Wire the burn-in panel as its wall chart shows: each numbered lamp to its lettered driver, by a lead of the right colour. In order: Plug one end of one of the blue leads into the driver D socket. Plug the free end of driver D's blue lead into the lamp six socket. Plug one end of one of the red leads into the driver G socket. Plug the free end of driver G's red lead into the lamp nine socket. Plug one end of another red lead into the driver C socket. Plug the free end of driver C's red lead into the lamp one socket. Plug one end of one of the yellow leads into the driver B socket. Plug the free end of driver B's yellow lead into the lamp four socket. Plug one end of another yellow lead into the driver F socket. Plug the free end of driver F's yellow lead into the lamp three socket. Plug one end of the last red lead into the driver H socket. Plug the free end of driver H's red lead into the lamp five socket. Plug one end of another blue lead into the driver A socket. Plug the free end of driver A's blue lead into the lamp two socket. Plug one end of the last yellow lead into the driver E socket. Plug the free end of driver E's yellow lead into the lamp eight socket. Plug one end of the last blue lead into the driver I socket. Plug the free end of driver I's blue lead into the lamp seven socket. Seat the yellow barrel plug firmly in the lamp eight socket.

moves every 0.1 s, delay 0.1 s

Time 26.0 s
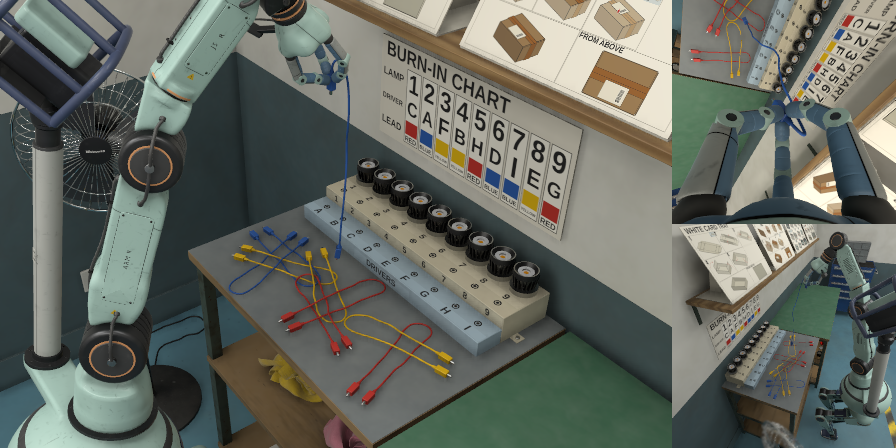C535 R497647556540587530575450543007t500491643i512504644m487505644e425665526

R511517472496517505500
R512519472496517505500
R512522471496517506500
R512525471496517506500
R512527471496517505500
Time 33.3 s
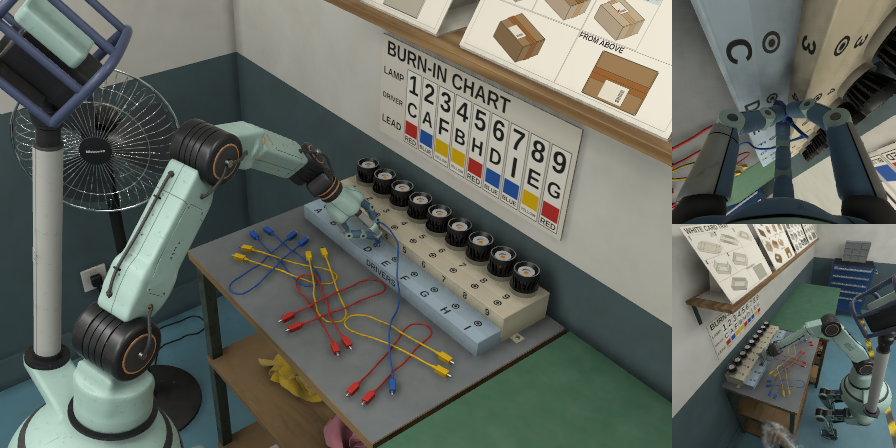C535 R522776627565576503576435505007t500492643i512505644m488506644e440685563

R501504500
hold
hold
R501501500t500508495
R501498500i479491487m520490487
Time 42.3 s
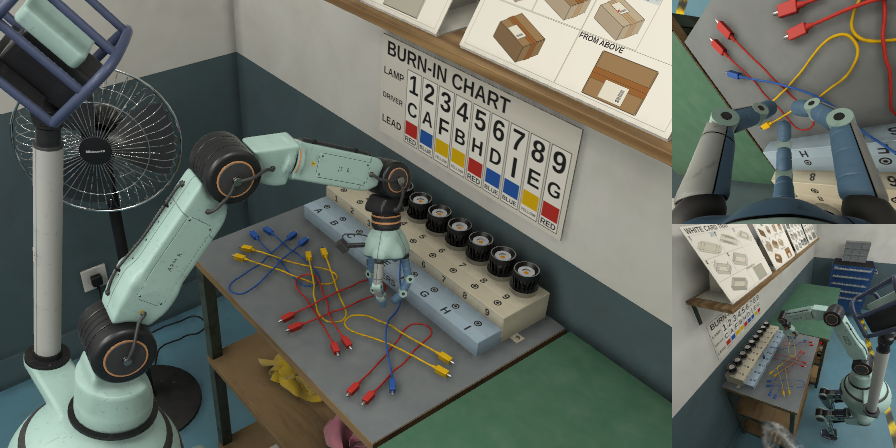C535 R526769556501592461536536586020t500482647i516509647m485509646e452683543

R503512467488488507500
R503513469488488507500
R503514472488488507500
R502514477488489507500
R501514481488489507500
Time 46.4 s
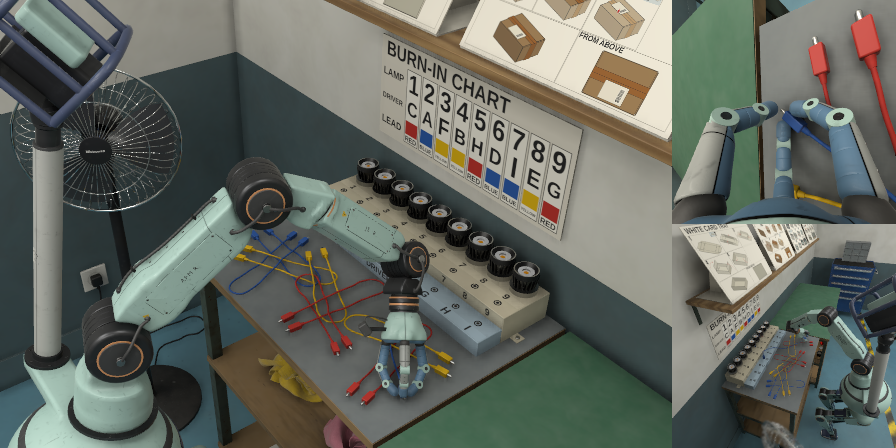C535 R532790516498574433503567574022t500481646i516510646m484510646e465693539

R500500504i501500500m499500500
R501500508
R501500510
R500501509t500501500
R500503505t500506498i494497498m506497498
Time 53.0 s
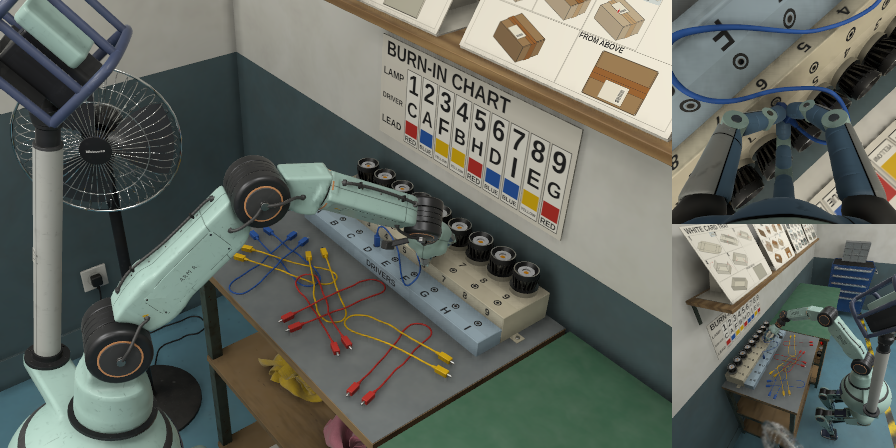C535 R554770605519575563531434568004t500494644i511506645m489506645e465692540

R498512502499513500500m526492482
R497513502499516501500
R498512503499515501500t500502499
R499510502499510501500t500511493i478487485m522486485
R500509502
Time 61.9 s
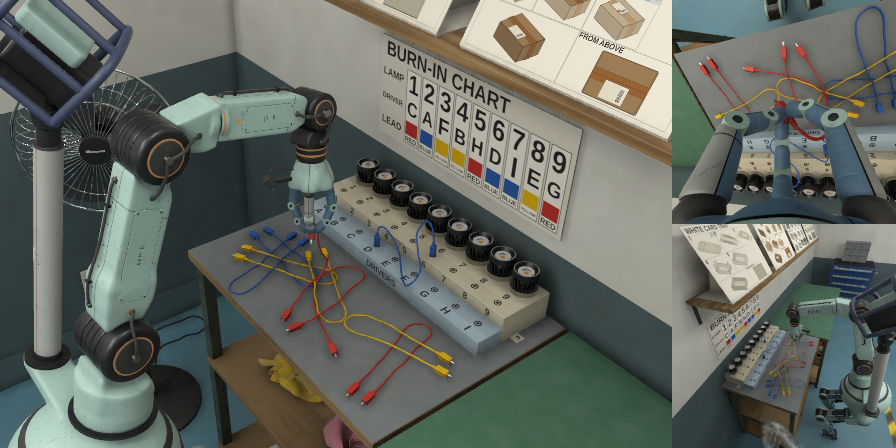C535 R486732580499599487513513598004t500495643i511504645m487504645e421664530

R494451507513512498500
R495452505512512497500
R496451504512511497500
R497451504512511496500
R498451503511512495500
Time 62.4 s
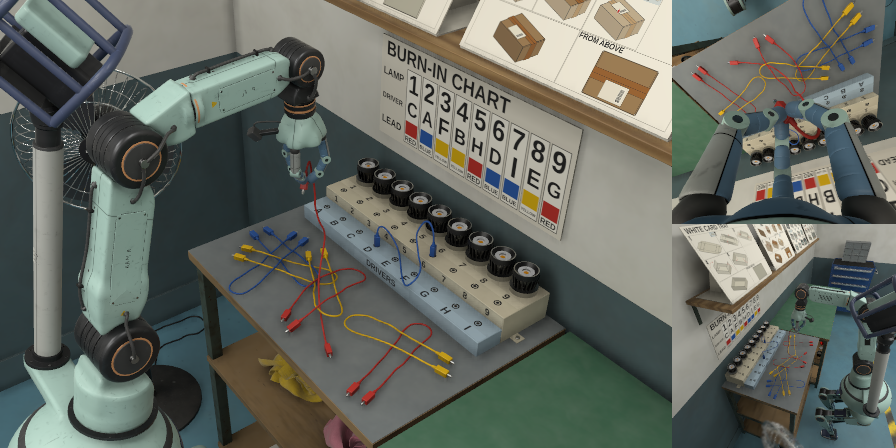C535 R483705584504599511534488593004t500495643i511504645m487504645e413662524

R498452502511511495500
R498451501511511495500
R499451501511512494500
R499451501511511493500
R499451500510511493500
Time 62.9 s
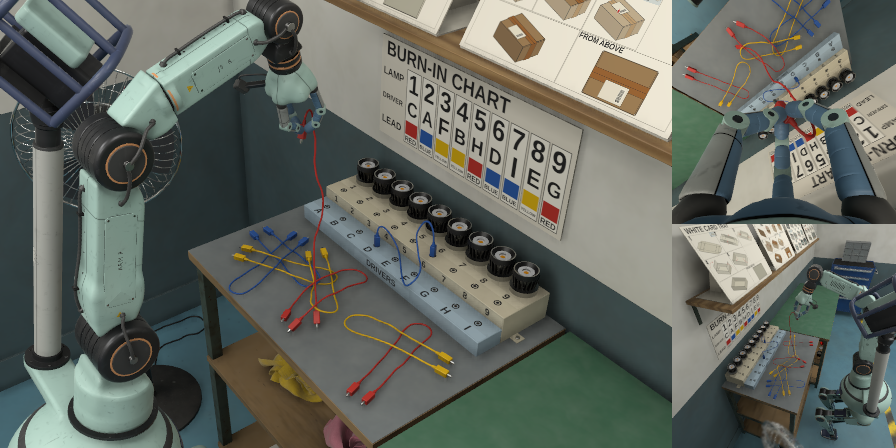C535 R482678585519594529551466579004t500495643i511504645m487504645e410661521

R499451500510511492500
R499452501510511492500
R498455501509511492500
R499459500509511491500
R500466500508510492500
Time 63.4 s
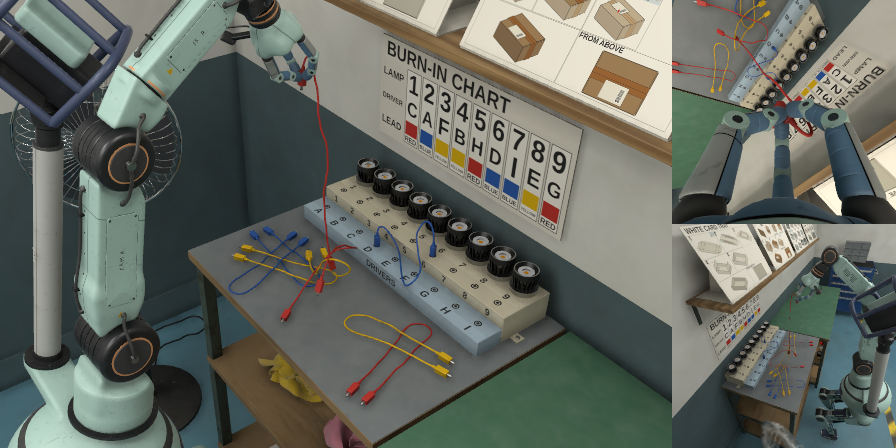C535 R482652585539584539559445559004t500495643i511504645m487504645e412662522

R499473500506507494500
R500485501503504496500
hold
hold
hold
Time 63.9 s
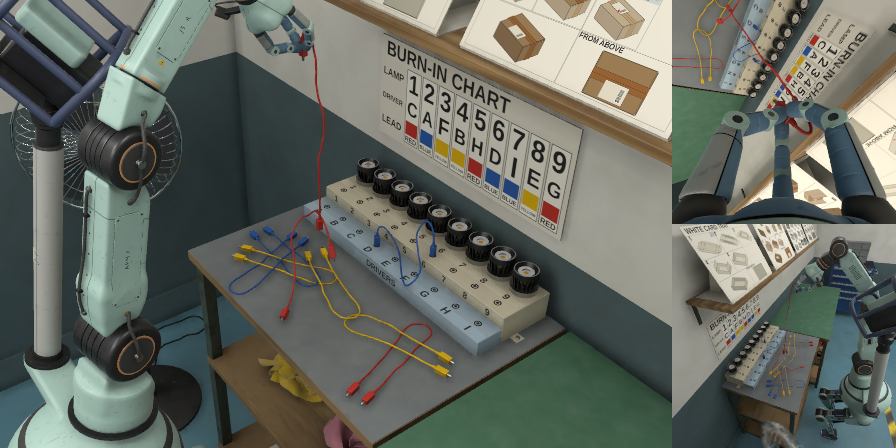C535 R482642585549577540559437550004t500495643i511504645m487504645e413662523

hold
hold
hold
hold
hold
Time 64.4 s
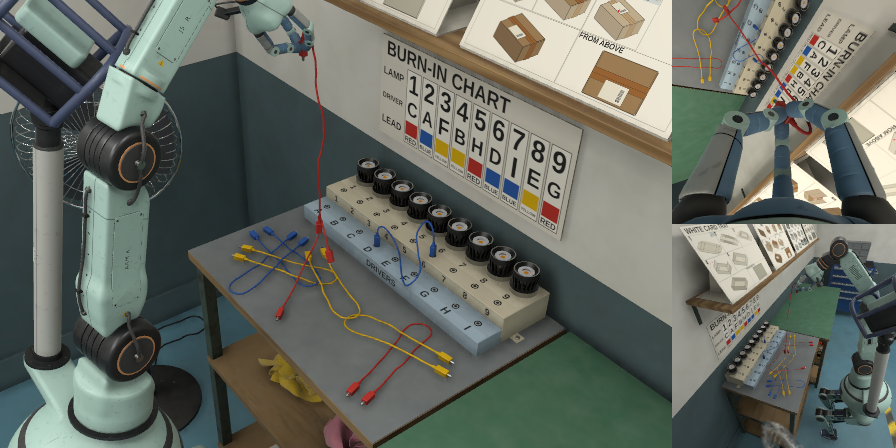C535 R482642585549577540559437550004t500495643i511504645m487504645e413662522

hold
hold
hold
hold
hold
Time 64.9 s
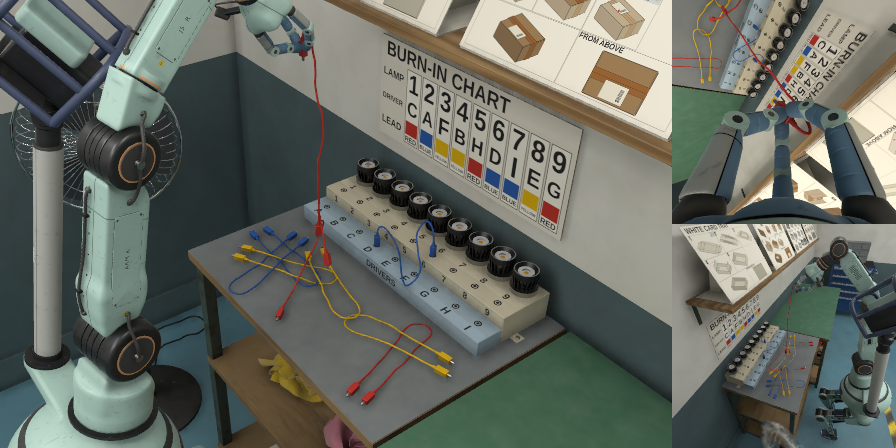C535 R482642585549577540559437550004t500495643i511504645m487504645e413662522

hold
hold
hold
hold
hold
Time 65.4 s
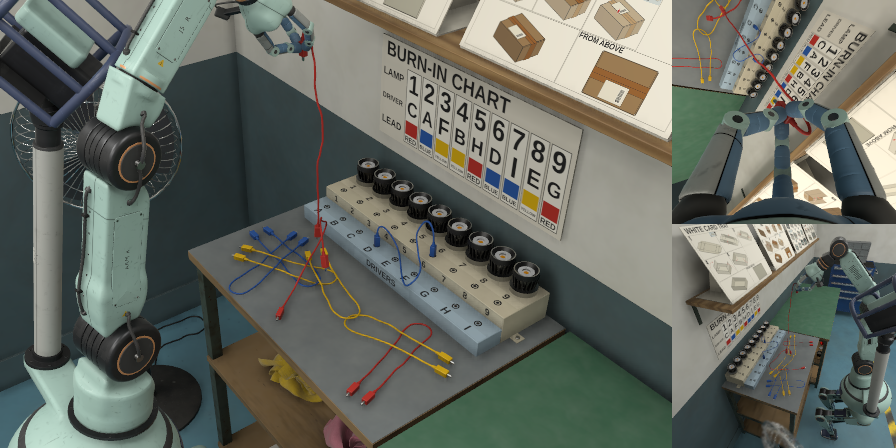C535 R482642585549577540559437550004t500495643i511504645m487504645e413662522

Rt500512493i477489485m524490485
hold
hold
hold
hold
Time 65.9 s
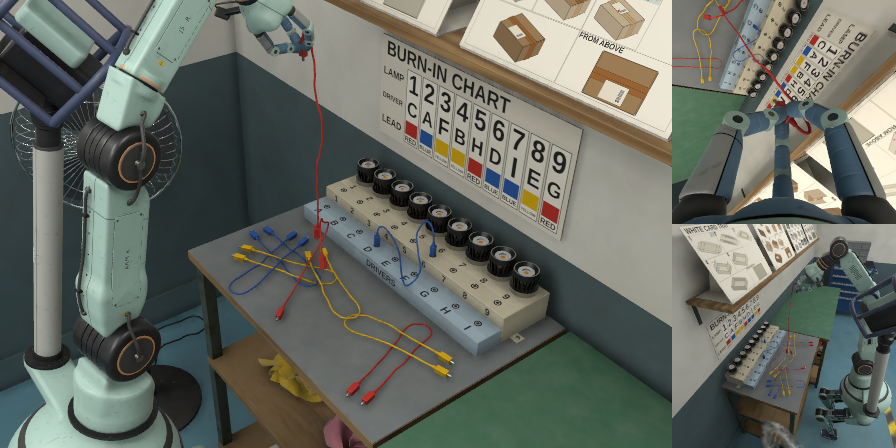C535 R482642585549577540559437550004t500495644i512504646m488504646e413662522

hold
hold
hold
hold
hold
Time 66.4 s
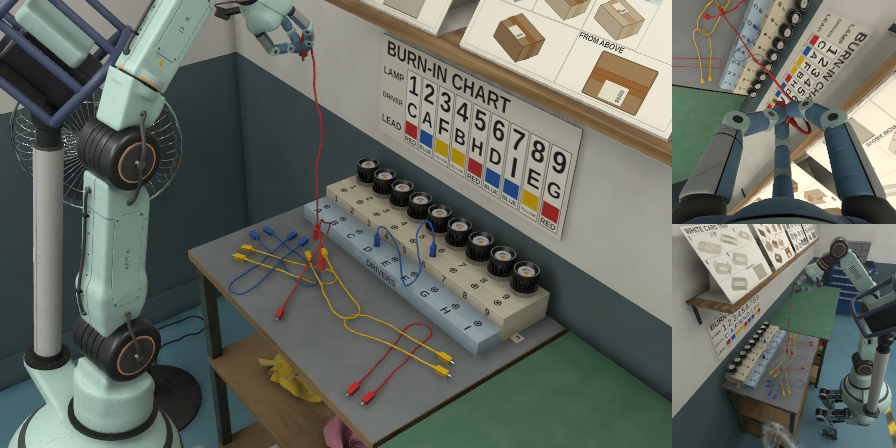C535 R482642585549577540559437550004t500495644i512504646m488504646e413662522

hold
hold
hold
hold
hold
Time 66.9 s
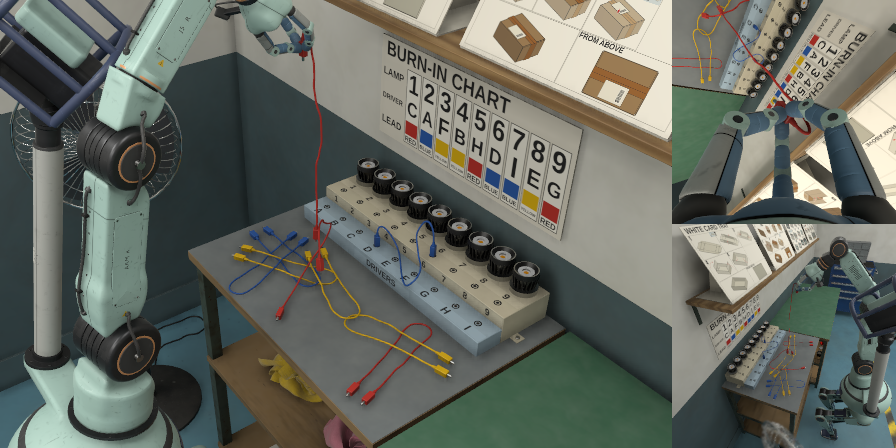C535 R482642585549577540559437550004t500495644i512504646m488504646e413662522

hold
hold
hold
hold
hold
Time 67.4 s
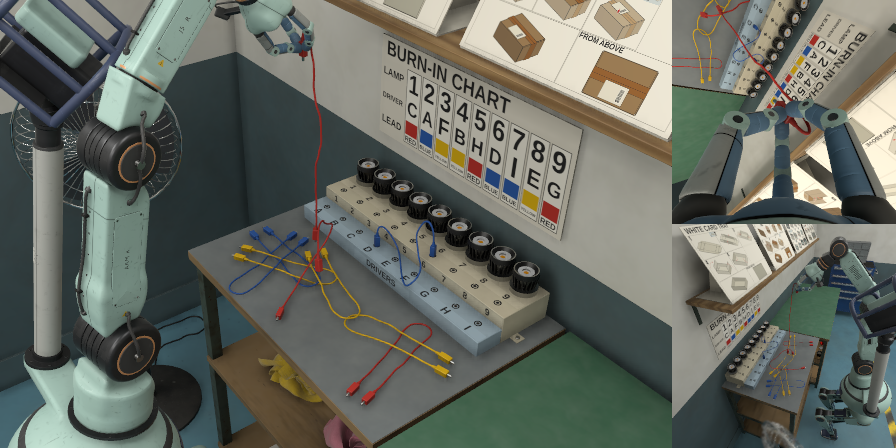C535 R482642585549577540559437550004t500495644i512504646m488504646e413662522

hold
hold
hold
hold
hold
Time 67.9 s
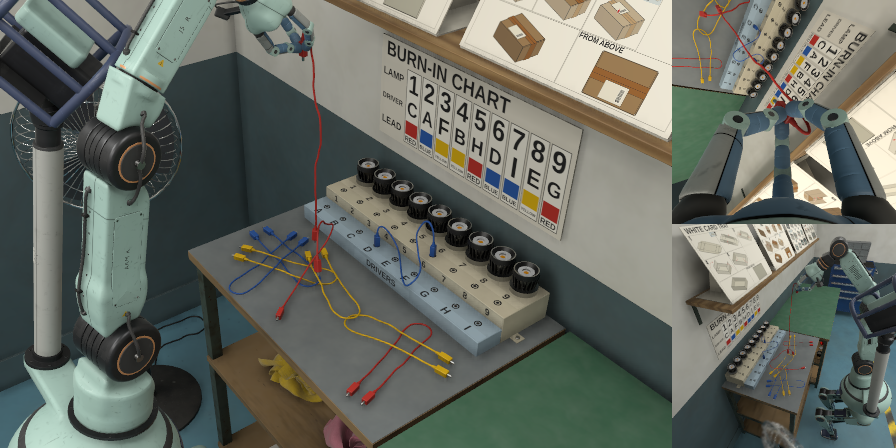C535 R482642585549577540559437550004t500495644i512504646m488504646e413662522

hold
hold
R499501494498497502500
R497502488497495503500
R496504485498496502500
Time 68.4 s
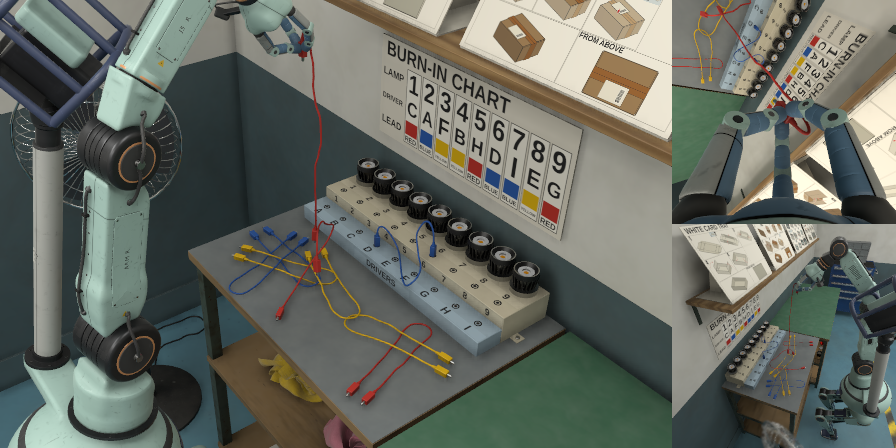C535 R482643584546579540559439552004t500495644i512504646m488504646e413662523

R495507485499498501500
R496509485497496503500
R497511485496492505500
R498514486497494504500
R496517485
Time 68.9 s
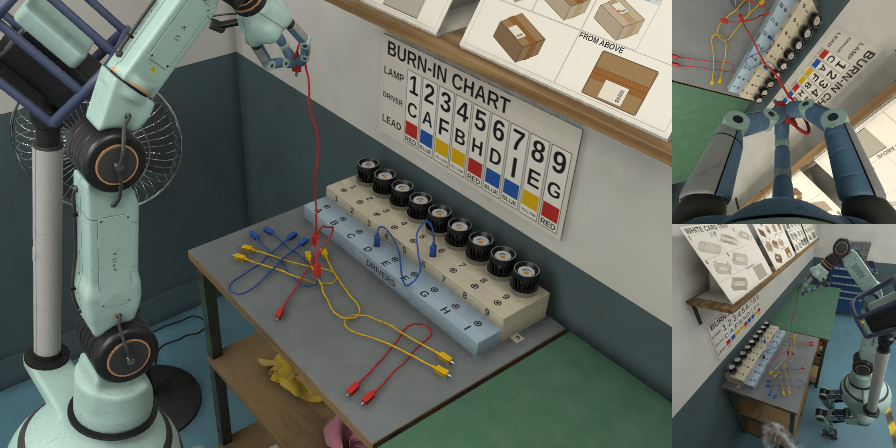C535 R480648576538583541557444561004t500495644i512504646m488504646e406661520

R494519485498497501500
R495521485497495502500
R497524486498497502500
R497527485
R495529485
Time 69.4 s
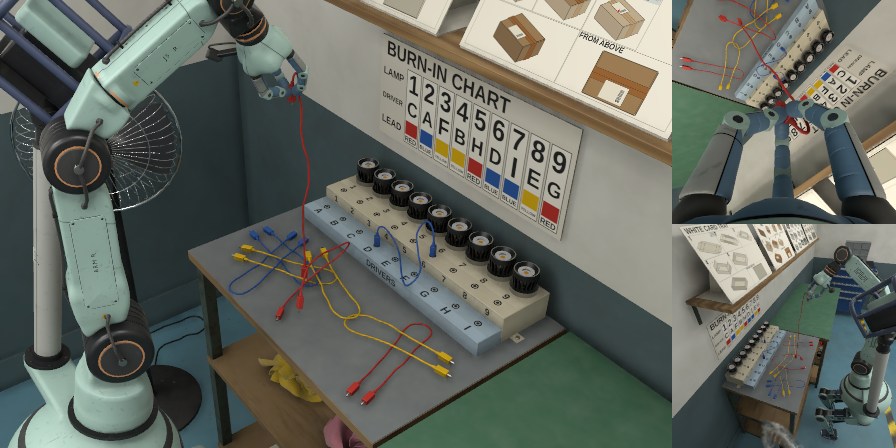C535 R477659568534585540555448565004t500495644i512504646m488504646e392661518

R495530486
R497527491
R499520497
R500514499
R500510500
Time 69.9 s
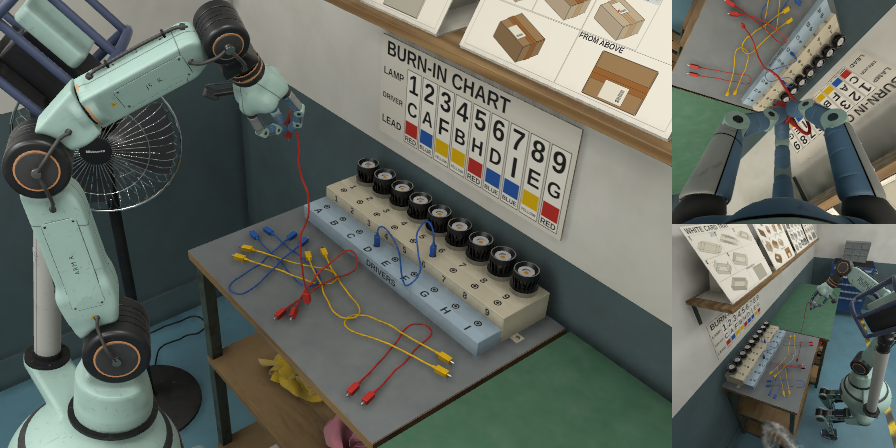C535 R476673563534585540555448565004t500495644i512504646m488504646e382662517

R500509500
R500508500
R500508500
R500507500
R500507500
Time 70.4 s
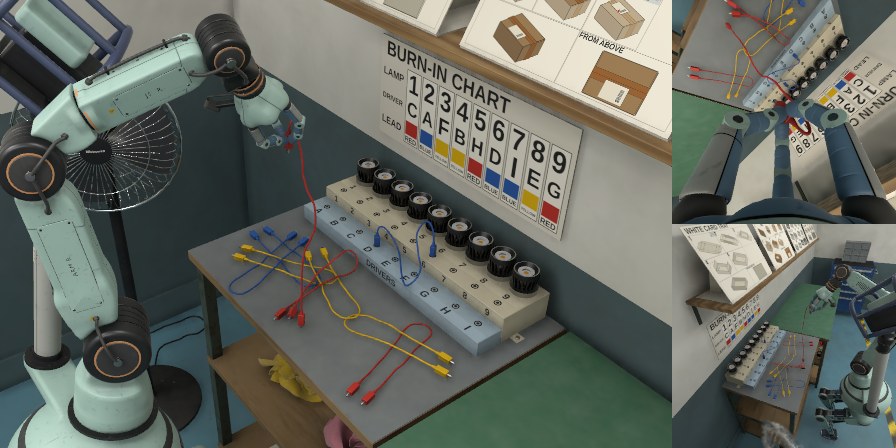C535 R476678563534585540555448566004t500495644i512504646m488504646e380663516

R500508500
R500508500
R500507500
hold
hold
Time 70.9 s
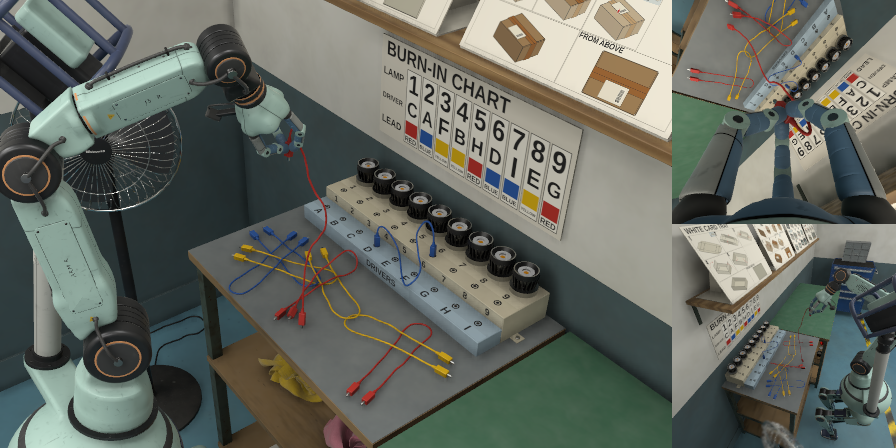C535 R476682563534585540555448566004t500495644i512504646m488504646e378663515

R500500500t500511494i476489484m524490484
hold
hold
R510504503
R522509506
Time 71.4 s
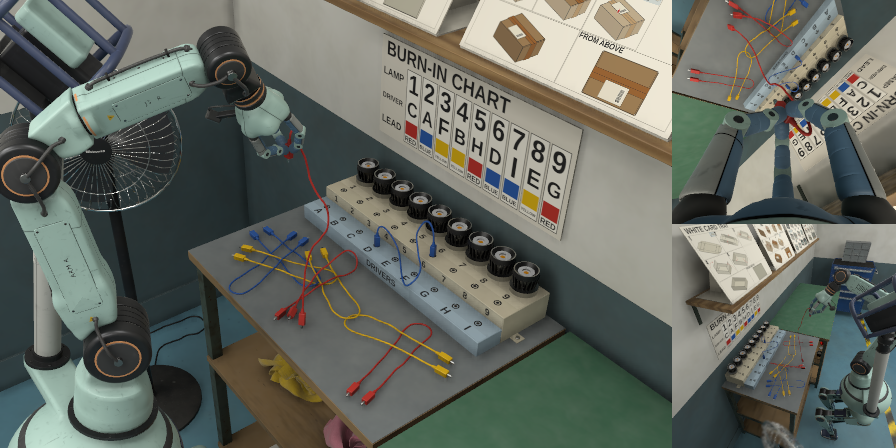C535 R476682564534585540555448565004t500495644i512504646m488504646e380663516

R532515508
R536519509
R538524510500500500500
R539527511
R538528510
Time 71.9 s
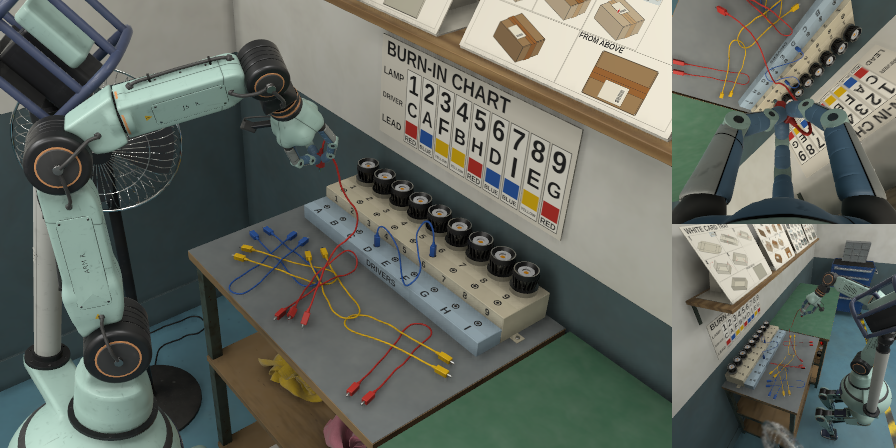C535 R495692568533586539555449566004t500495644i512504646m488504646e395661520

R538530510501500499500
R535532509502500498500
R534534508
R533534508502500498500
R532536508502500498500
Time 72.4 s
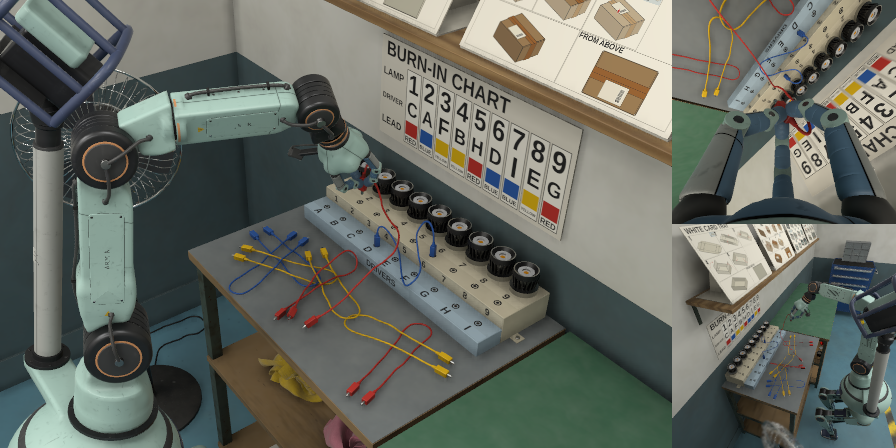C535 R514709574534585541554447565004t500495644i512504646m488504646e412662524

R531537507502501498500
R529537507502501498500
R528539507502500498500
R528541507501500498500
R527541506501500498500
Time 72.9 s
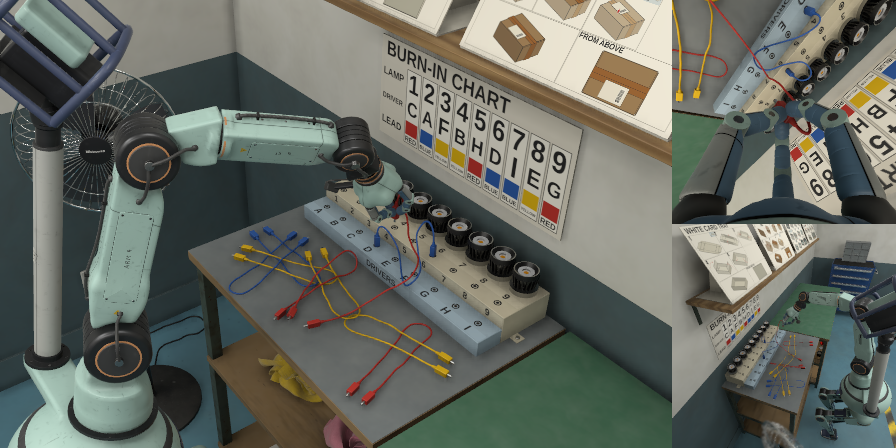C535 R531730578536582544553443563004t500495644i512504646m488504646e427666528

R526541506502500498500
R524542506502501498500
R523544506502501498500
R521544505502500498500
R520544504502500498500
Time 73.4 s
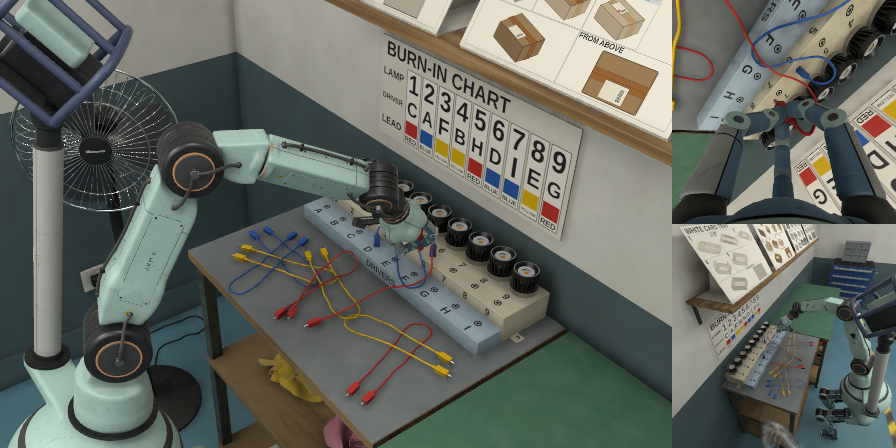C535 R545753582538580546551440561004t500495644i512504646m488504646e443674533

R516540504
R513534503501500498500
R509526502501500498500
R505519501
R502509500501500499500
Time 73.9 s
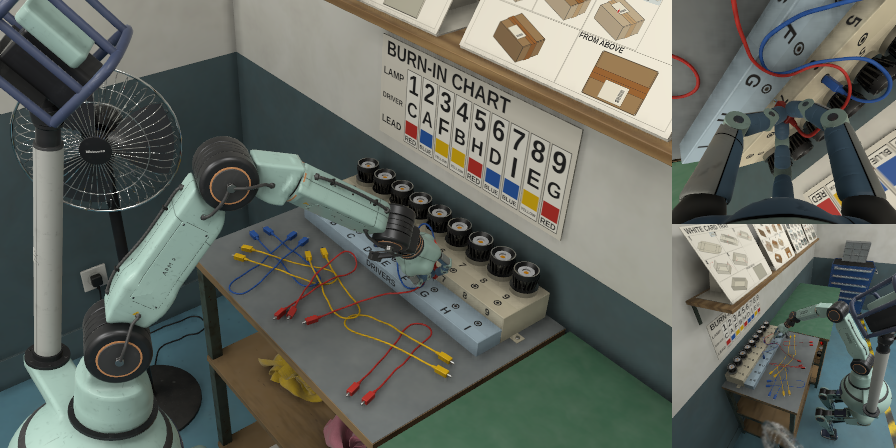C535 R552772584540578548550437560004t500495644i512504646m488504646e454681535

R501503500
R500500500
hold
hold
hold
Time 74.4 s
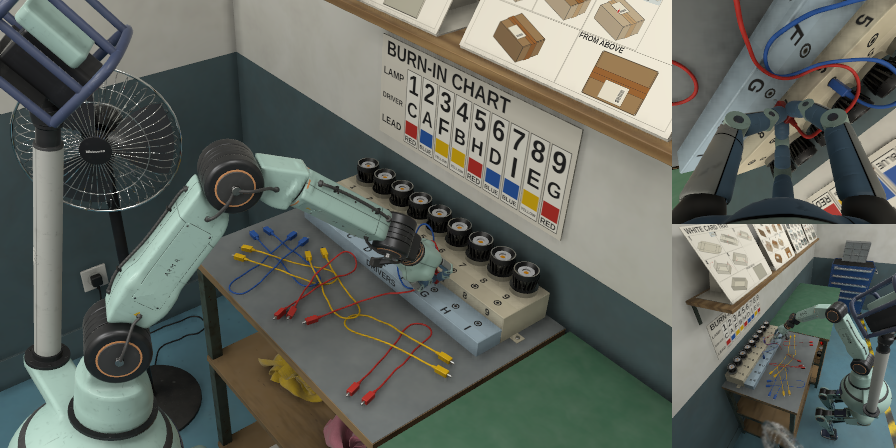C535 R552773584541577549549437560004t500495644i512504646m488504646e454681535

hold
R500499501
hold
hold
hold
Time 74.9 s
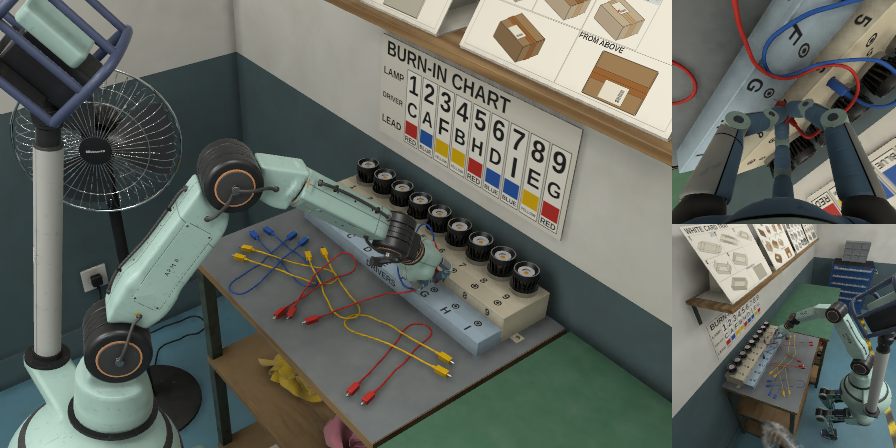C535 R552773584541577549549437560004t500495644i512504646m488504646e454681535

hold
hold
hold
hold
hold
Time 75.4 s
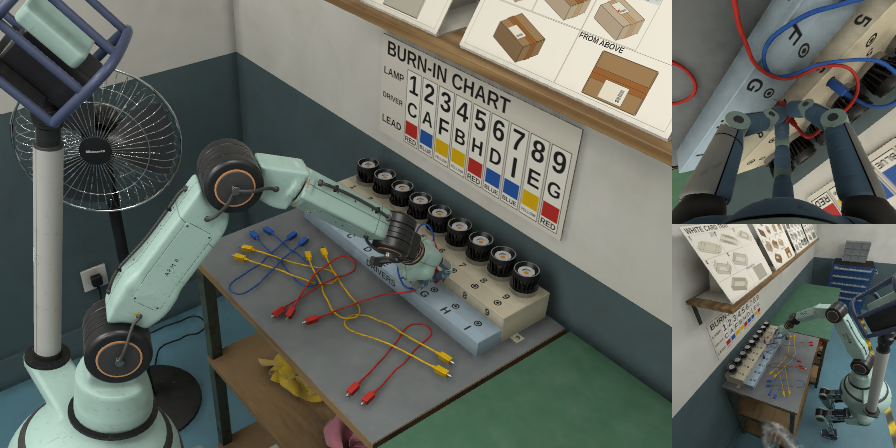C535 R552773584541577549549437560004t500495644i512504646m488504646e454681535

hold
hold
R500504498502500501500t500511493i476490483
R500508497505500501500
R500508498
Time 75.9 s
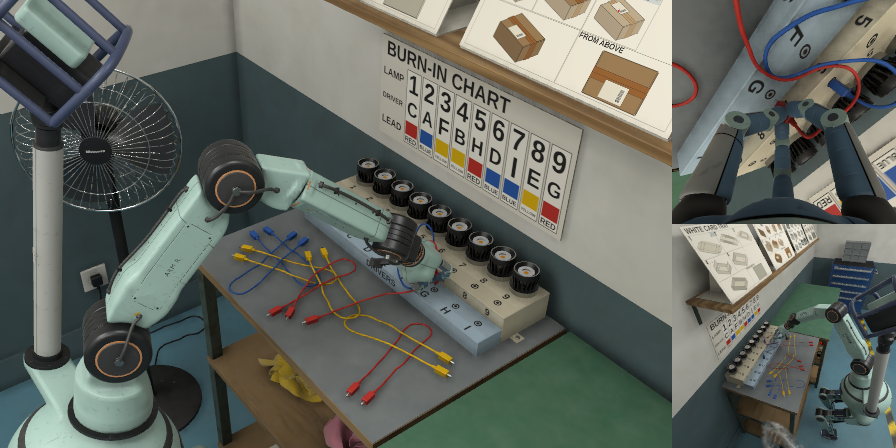C535 R552775584540576551550435557004t500495644i511504646m488504646e455682535

R500505500
R500504501
R500504500
R500504500
R500504500
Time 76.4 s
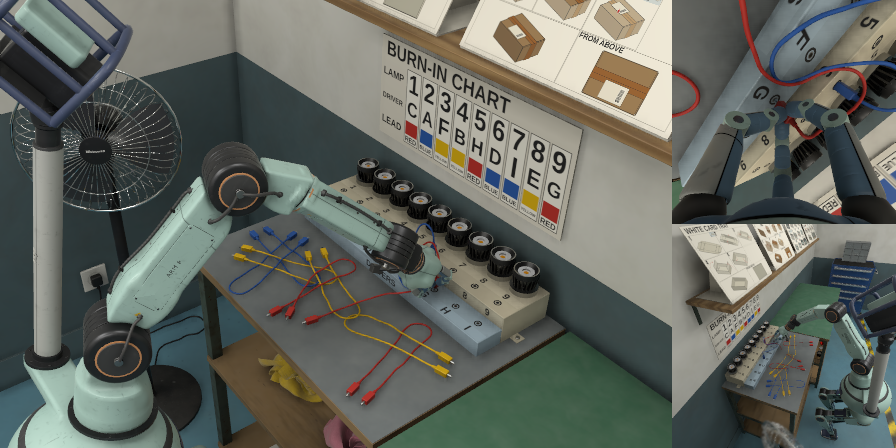C535 R552777584540575552550434557004t500496644i511504645m487504646e456683535

Rt500510494i476490484m525491484
hold
hold
R501505501
R501508502500499501500
R502510501500493501500
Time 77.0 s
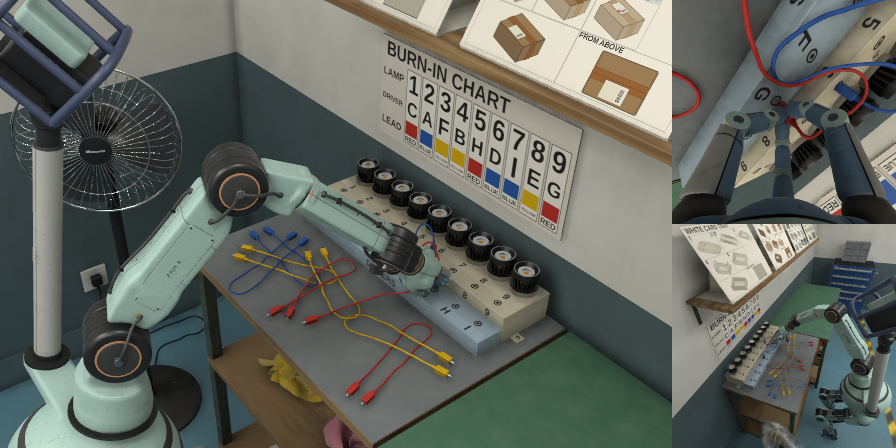C535 R552777584540575552550434557004t500496643i511505646m488505646e457683535

R503511500500487500500
R503512500500484500500
R503513500500485501500
R503510501500491501500t500510494i477488485m523488485
R502508501i477487484
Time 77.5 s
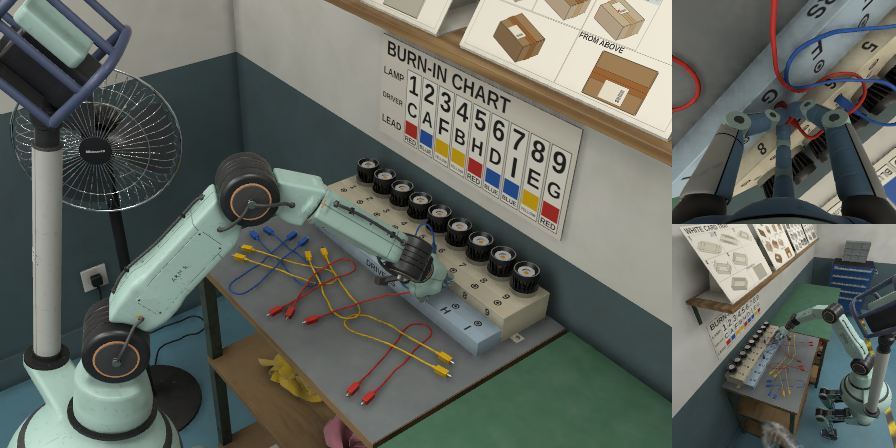C535 R553779583527575560536434566004t500498642i512507646m488506646e463688533

R502504502t500509494
R502500502
R502500502
hold
hold
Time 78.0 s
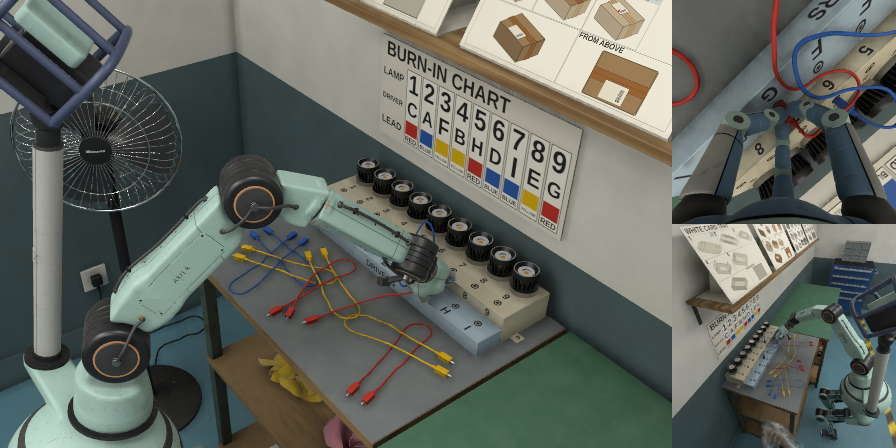C535 R553779583526575560535434567004t500496643i512505646m488505645e463688533

Rt500506497i488495494m512495494
Rt500501500i499500500m501500500
Rt500498500i502501500m498501500
Rt500496500i503502500m497502500
Rt500496500
Ri502501500m498501500
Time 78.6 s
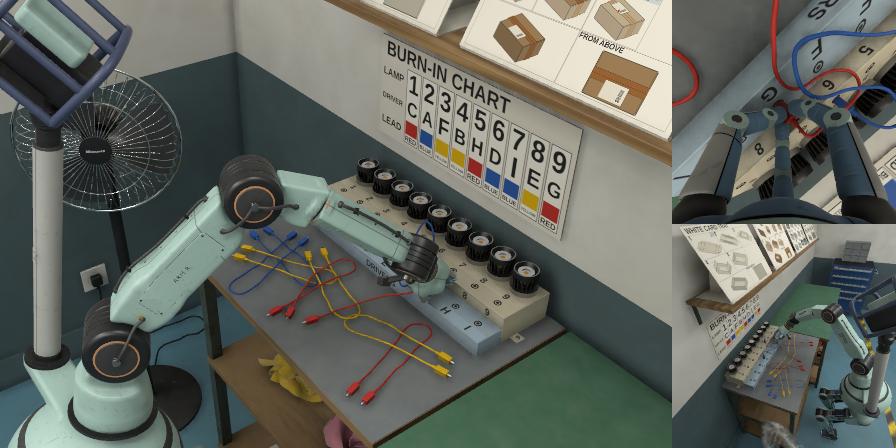C535 R553779584526575560535434567010t500493643i515506646m485506646e463688533

Rt500498501m501500500
Rt500498500i499500500
R499498499
R499494498t500500499
R497489497498500502500t500497501m500501500
R495486497495502504500
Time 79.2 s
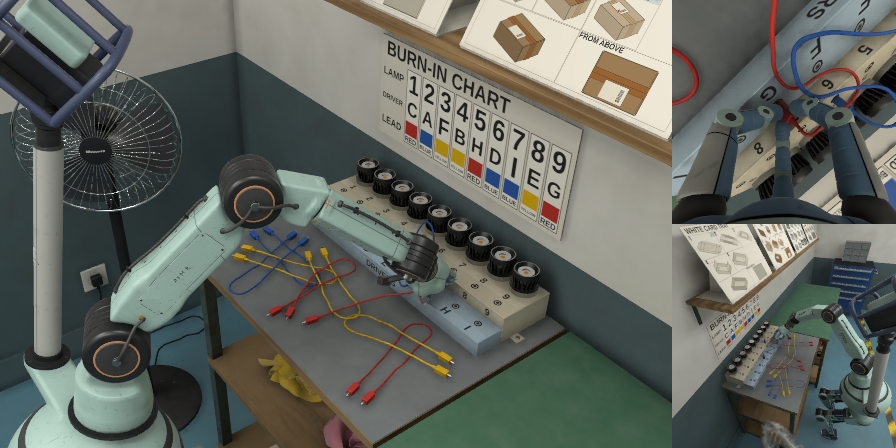C535 R553778583526576560536435567012t500490643i515507646m485506646e462687533

R492484497491503507500
R489484497489504510500t500497501i500501500m499501500
R485484496487505511500t500496501i501502500
R480485496487505512500t500496502m499501501
R476487496486505512500
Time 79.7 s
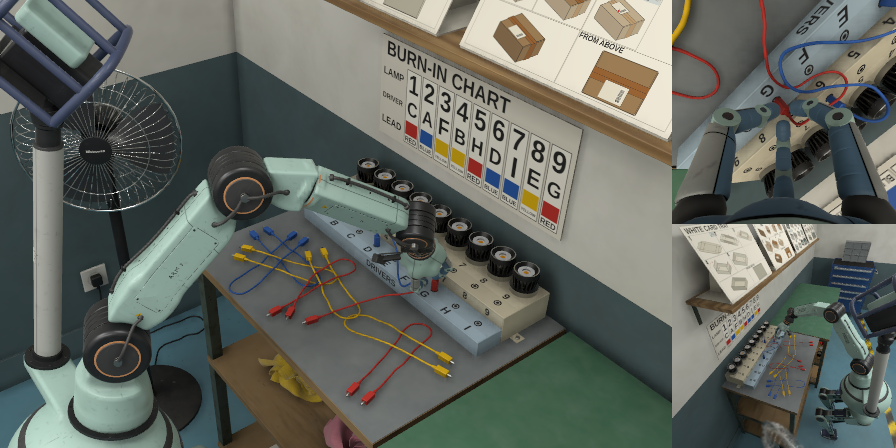C535 R546769581516589543549455574017t500485645i515508646m485508646e456683535

R473490497486505512500t500498501
R471493498486506512500m500501500
R470495499487505512500
R470498499487505512500
R470501499487505512500
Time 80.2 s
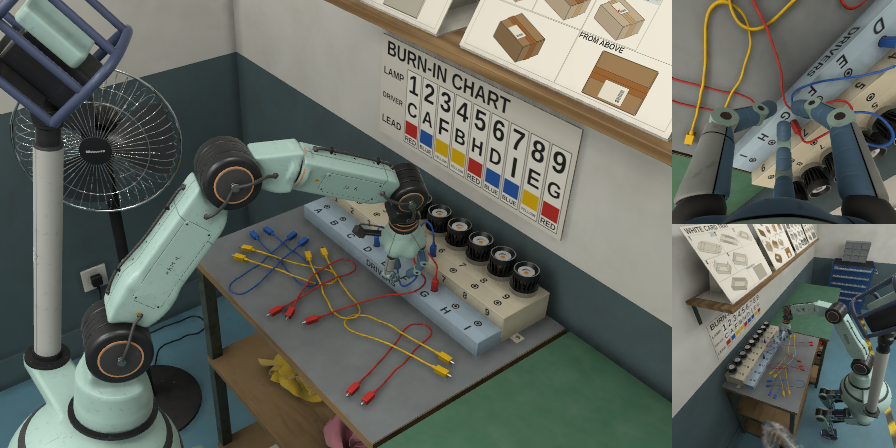C535 R531765578500598519564486576020t500482646i516509646m484509647e452681538

R470504500487505512500
R470506501487505512500
R470508501486505513500
R471509501486505513500
R472510501487505512500
